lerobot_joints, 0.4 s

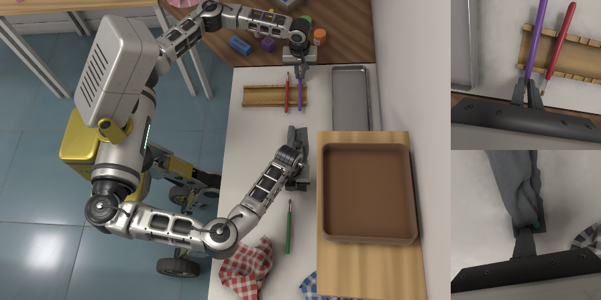R joints 83 12 -95 73 84 -80 -28, 504 -20 15, 4 1 -100, 100 -1 4, 0. L joints 86 55 -93 69 94 -82 -78, 518 394 42, 0 -6 -100, -100 3 0, 9. Torso joints 328. Base. Camera 549 -502 1222, -20 44 -88, 98 10 -17
{"right_j1.pos": 83.3, "right_j2.pos": 11.7, "right_j3.pos": -95.2, "right_j4.pos": 72.6, "right_j5.pos": 84.2, "right_j6.pos": -80.3, "right_j7.pos": -27.7, "right_grip.pos": 0, "left_j1.pos": 85.8, "left_j2.pos": 55.0, "left_j3.pos": -93.5, "left_j4.pos": 68.8, "left_j5.pos": 93.5, "left_j6.pos": -81.9, "left_j7.pos": -78.2, "left_grip.pos": 8, "t1.pos": 328.2, "forward.pos": 0.0, "left.pos": 0.0, "turn_left.pos": 0.0}

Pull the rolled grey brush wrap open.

{"right_j1.pos": 83.1, "right_j2.pos": 11.7, "right_j3.pos": -95.5, "right_j4.pos": 72.4, "right_j5.pos": 84.0, "right_j6.pos": -80.3, "right_j7.pos": -27.8, "right_grip.pos": 2, "left_j1.pos": 84.4, "left_j2.pos": 54.9, "left_j3.pos": -93.3, "left_j4.pos": 67.7, "left_j5.pos": 93.8, "left_j6.pos": -80.8, "left_j7.pos": -79.9, "left_grip.pos": 6, "t1.pos": 328.0, "forward.pos": 0.0, "left.pos": 0.0, "turn_left.pos": 0.0}
